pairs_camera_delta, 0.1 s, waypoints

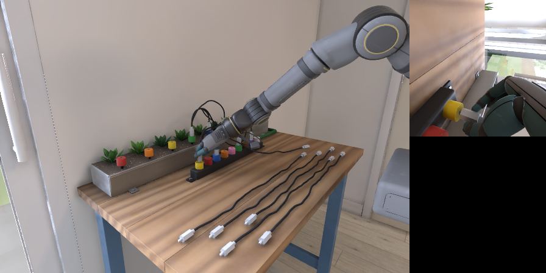R -13 57 756, -47 52 72, -74 21 -64, 7, tips 12 27 103, 13 56 105, 6 38 52. Base. Camera 354, -1 -95 -30

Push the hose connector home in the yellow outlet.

position x=-1 y=-4 z=-2 rotation rx=-0.4 ry=-0.1 rz=-0.1 grip=+1 thumb thumb_x=+1 thumb_y=-3 thumb_z=+1 index index_x=+0 index_y=+1 index_z=+0 middle middle_x=+0 middle_y=-1 middle_z=+4 | base forward=+0 left=+0 turn_left=+0.0
